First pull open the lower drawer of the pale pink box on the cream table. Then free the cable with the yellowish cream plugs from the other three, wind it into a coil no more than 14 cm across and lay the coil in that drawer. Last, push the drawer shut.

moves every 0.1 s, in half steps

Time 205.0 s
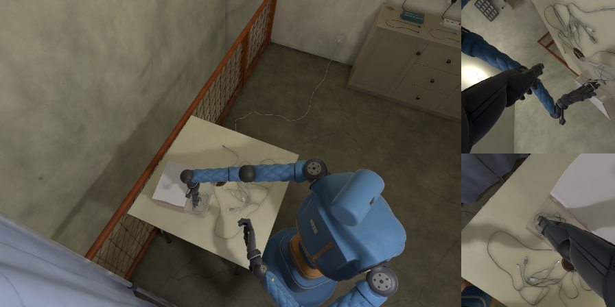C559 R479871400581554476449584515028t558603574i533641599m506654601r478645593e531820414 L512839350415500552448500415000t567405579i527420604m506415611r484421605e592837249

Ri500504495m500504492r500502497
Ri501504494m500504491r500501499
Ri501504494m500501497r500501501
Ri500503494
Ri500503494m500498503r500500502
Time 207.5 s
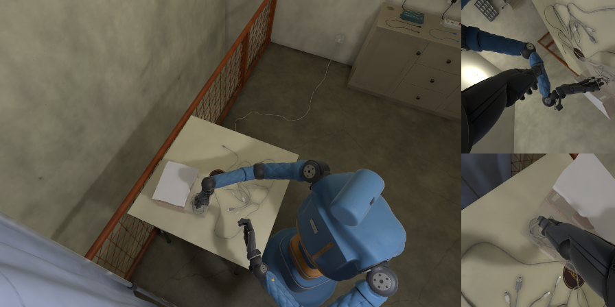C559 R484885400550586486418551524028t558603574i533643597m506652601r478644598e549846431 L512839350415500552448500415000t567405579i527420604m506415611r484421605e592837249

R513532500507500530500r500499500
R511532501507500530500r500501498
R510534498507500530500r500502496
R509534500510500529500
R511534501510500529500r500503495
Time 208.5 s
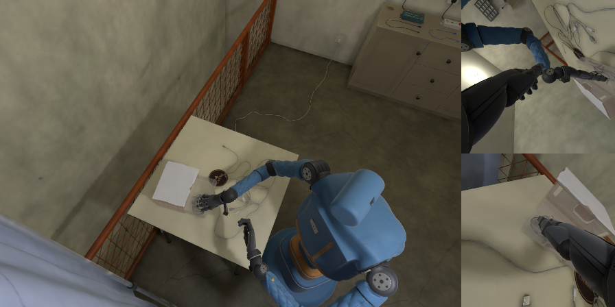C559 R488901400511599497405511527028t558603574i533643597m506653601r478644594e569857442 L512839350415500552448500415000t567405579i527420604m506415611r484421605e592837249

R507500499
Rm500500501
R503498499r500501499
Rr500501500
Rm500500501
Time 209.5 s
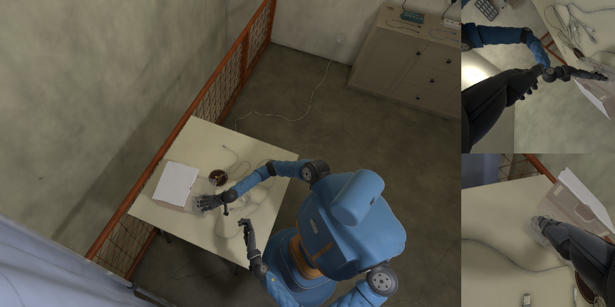C559 R488902400511599497404511527027t558603574i533643597m506652603r478645596e570857442 L512839350415500552448500415000t567405579i527420604m506415611r484421605e592837249

Rm500500499
Rm500502497
hold
Rm500503495
Rm500503495
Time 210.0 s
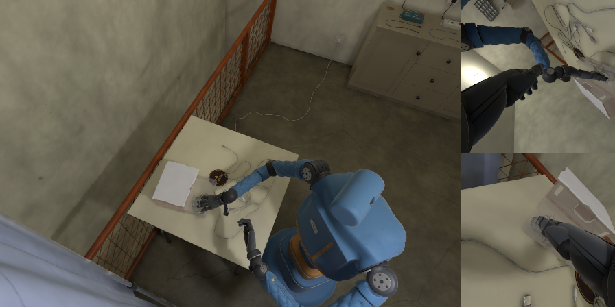C559 R488902400511599497404511527027t558603574i533643597m506651605r478645597e569857442 L512839350415500552448500415000t567405579i527420604m506415611r484421605e592837249

Rm500503494
Rm500503493
Rm500503493
Rm500501499
Rm500501501
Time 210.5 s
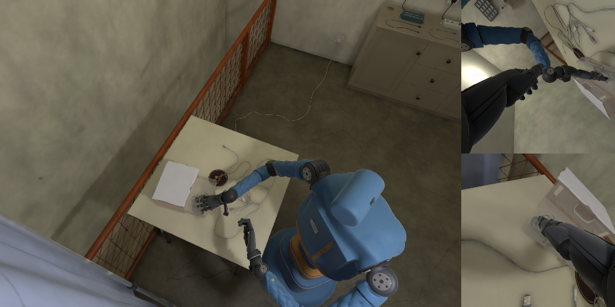C559 R488902400511599497404511527029t558603574i533643597m506655598r478645596e569857442 L512839350415500552448500415000t567405579i527420604m506415611r484421605e592837249

hold
Rm500498503
hold
hold
hold
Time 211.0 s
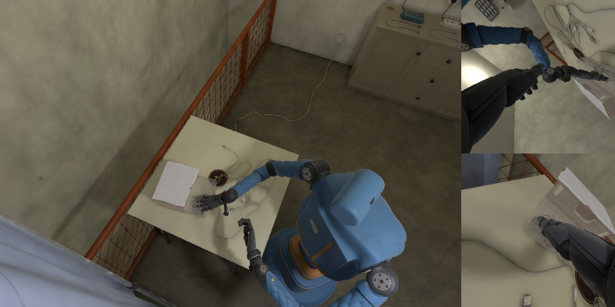C559 R488902400511599497404511527028t558603574i533643597m506653601r478645596e569857442 L512839350415500552448500415000t567405579i527420604m506415611r484421605e592837249

R508492497499500497500
R512488497498500495500
R515484496499500493500
R515484496499500493500r501499499
R513484495497500492500
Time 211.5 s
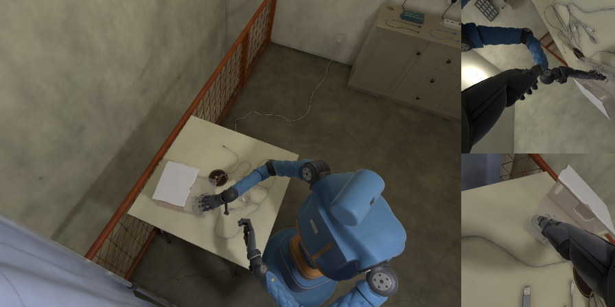C559 R491899399516599496405517527028t558603574i533643597m506653601r478644597e569856442 L512839350415500552448500415000t567405579i527420604m506415611r484421605e592837249

R513484495497500492500r501499500
R513484495498500495500
R513484495498500495500r501499501
R513484495497500492500m500499501
R513482495499500493500r501500500
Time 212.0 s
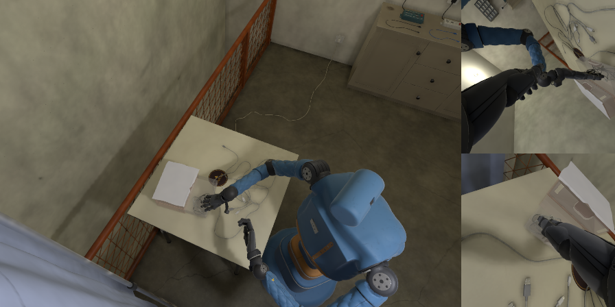C559 R494895398523597493407524527028t558603574i533643597m506653601r478642598e568856442 L512839350415500552448500415000t567405579i527420604m506415611r484421605e592837249

R513482495499500493500m500499502r500501499
R512482497498500495500m500499502r500502499
R511482496498500495500m500499501
R511484496499500493500m500499501r500501500
R508488497
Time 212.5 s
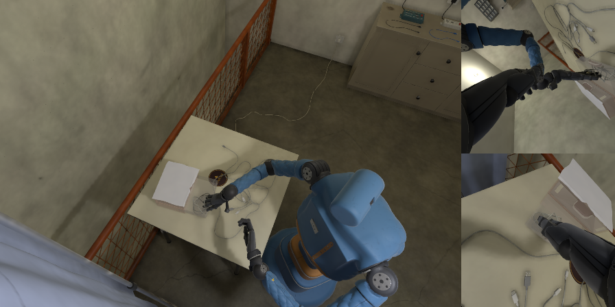C559 R497892397529596492408530527028t558603574i533643597m506652602r478644597e567855442 L512839350415500552448500415000t567405579i527420604m506415611r484421605e592837249

hold
Rr500501500
hold
hold
Rm500501500r500501499
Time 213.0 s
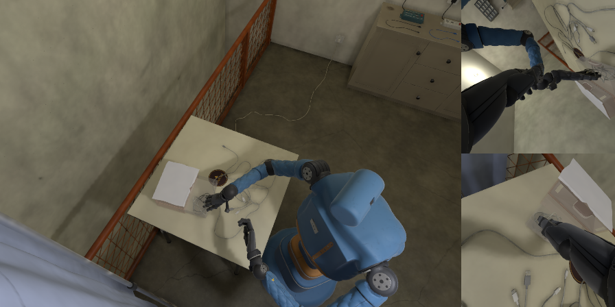C559 R497892397529595492408530527028t558603574i533643597m506652602r478645597e567855442 L512839350415500552448500415000t567405579i527420604m506415611r484421605e592837249

hold
Rr501500500
Rm500501498r501499501
hold
R495486502498500495500m500501499r500501499
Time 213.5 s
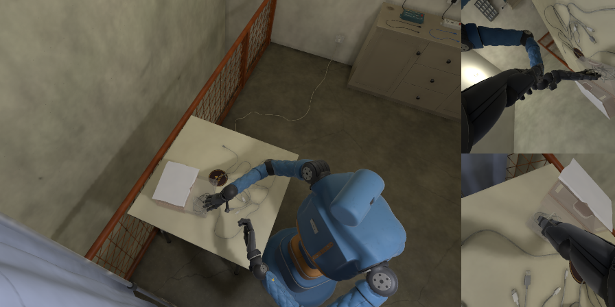C559 R497891397529595492408530526029t558603574i533643597m506654600r478645597e567855442 L512839350415500552448500415000t567405579i527420604m506415611r484421605e592837249

R485474504496500489500m500499501r501500499
R479468503495500488500r501499500
R480470504495500487500r501499500
R478472505496502485500r501500500
R475474506496500485500
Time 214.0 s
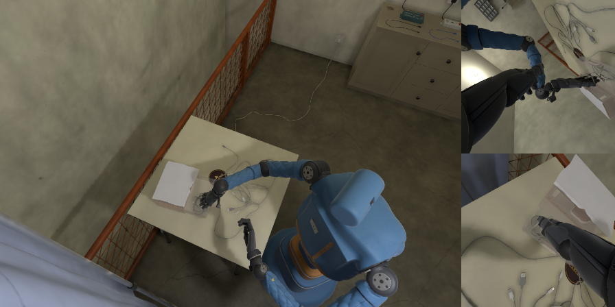C559 R491884398542590488414544525028t558603574i533643597m506653601r478644597e558851438 L512839350415500552448500415000t567405579i527420604m506415611r484421605e592837249

R471480506495500482500m500499501
R468486507494500479500
R468488507494500479500r501499501
R472488507494500481500m500499501
R483490503496500489500r501501500
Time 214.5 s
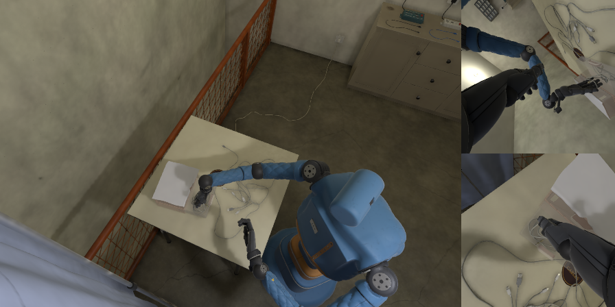C559 R483881400558580483423560522028t558603574i533643597m506652602r478643598e547843431 L512840350415500552448500415000t567405579i527420604m506415611r484421605e592837249

Rm500499501
R503496499500500500500m500501500
Rr500501499
R503496499m500501499r501501499
Rm500501499r500501498
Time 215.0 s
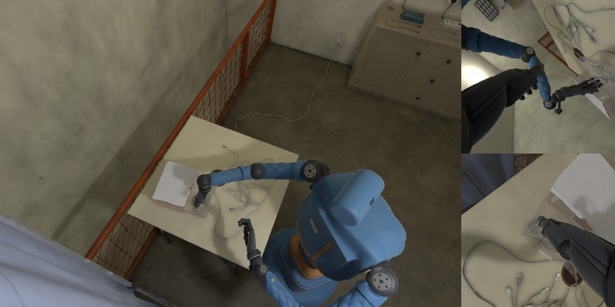C559 R482881400559579483424561522028t558603574i533643597m506653601r478645597e546842430 L512839350415500552448500415000t567405579i527420604m506415611r484421605e592837249

Rr501500499
Rm500499500r501499500
Rr500501498
Rr500502497
Rr500503496
Rt502499500i500499501r500502497
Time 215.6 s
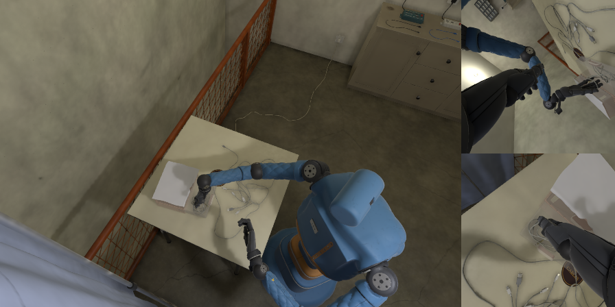C559 R482881400558579483424561522028t558603574i533643597m506652601r478642601e546842430 L512839350415500552448500415000t567405579i527420604m506415611r484421605e592837249

Rt516486509i499493508m500496505r500499500
Rt523459526i498483516m500483514r503468518
Rt505430542i497475520m500472519r507421510
Rt465413541i497475516m500463516r508407472
Rt441424523i498484509m500475509r505438451
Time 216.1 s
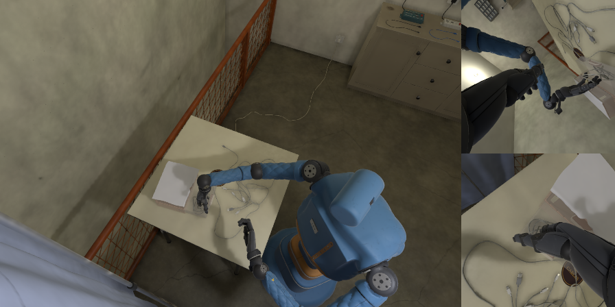C559 R482881400558579483424561522068t568535617i530617618m506622622r486561610e546842430 L512839350415500552448500415000t567405579i527420604m506415611r484421605e592837249

Rt455458507i499488506m500484503r501478459
Rt478477497i499492504m500493501r500497480
Rt489491497m500496500r500500487
Ri500496501r500502490
Rr500502493
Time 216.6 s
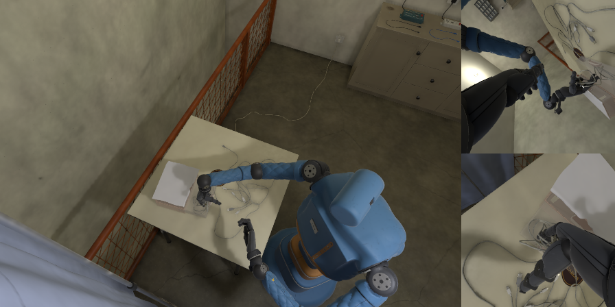C559 R482881400558579483424561522096t518488622i529603624m506603625r487541563e546842430 L512839350415500552448500415000t567405579i527420604m506415611r484421605e592837249

Ri500501500m500503500r500501497
Rt500499500i500504499m500505499r500499498
Ri501505498m500505499r500498499
Ri500504499m500505499r500499502
Ri500503499r500500503
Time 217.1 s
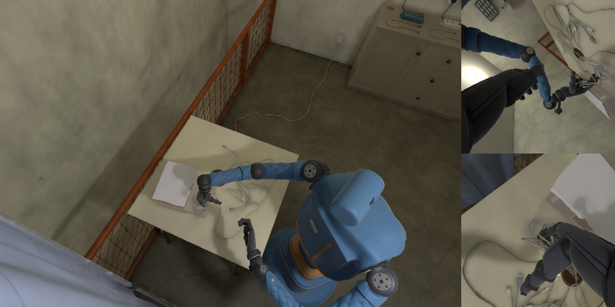C559 R482881400558579483424561522096t517487622i529605624m506606625r487541561e546842430 L512839350415500552448500415000t567405579i527420604m506415611r484421605e592837249

Rm500504499r500500503
Rr500500503
Rr500499503
Ri500499500r500499503
hold
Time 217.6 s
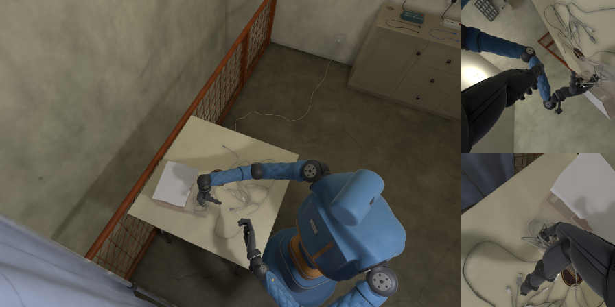C559 R482881400558579483424561522096t517487622i529607623m506609624r487540566e546842430 L512839350415500552448500415000t567405579i527420604m506415611r484421605e592837249

Rm500499500r500500501
hold
hold
Rt501501500m500499500r500500499
Rt520512503i501507497m500503500r500499501
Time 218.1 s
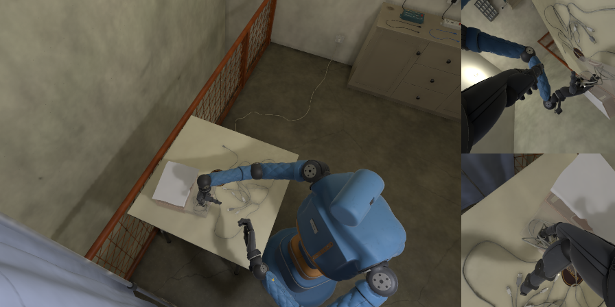C559 R482881400558579483424561522096t518487622i529607623m506608624r487540567e546842430 L512839350415500552448500415000t567405579i527420604m506415611r484421605e592837249

Rt550542496i502520489m500513497r500499517
Rt558570478i503526483m500533488r498528547
Rt533587459i503527478m500533485r494580543
Rt495575457m500524485r491597511
Rr493570484
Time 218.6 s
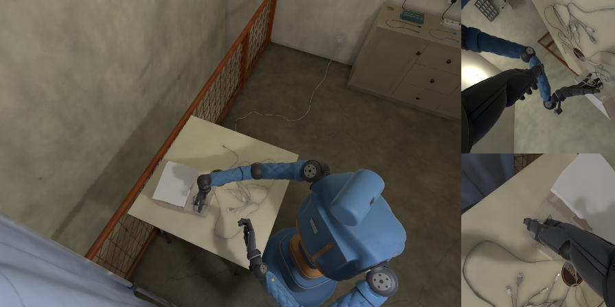C559 R482881400558579483424561522037t574590580i533641599m506647608r480626612e546842430 L512839350415500552448500415000t567405579i527420604m506415611r484421605e592837249

Ri500503497m500508492r497533477
Rt493506497m500504496r498515485
Rt495504499m500503497r499512486
R501496498501500498500t494503499m500502498r499509488
R496490500497500488500m500501499r499506491
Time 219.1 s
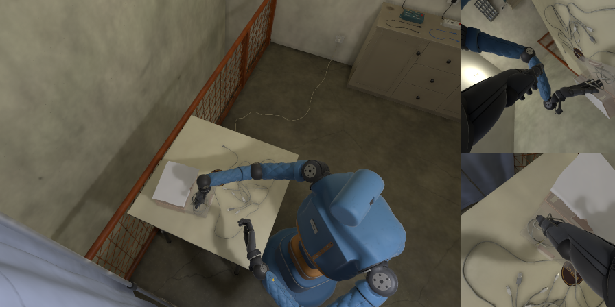C559 R482881400560578483425562522030t561602574i533643597m506655599r477650589e545842429 L512839350415500552448500415000t567405579i527420604m506415611r484421605e592837249

R490484502494500477500t498501500r500502496
R488480501492500471500t498501500r500501499
R488480501493500474500t499501500m500498502r500501498
R491482500493500479500m500498503
R493486501495500482500t499500500m500497503r500501498
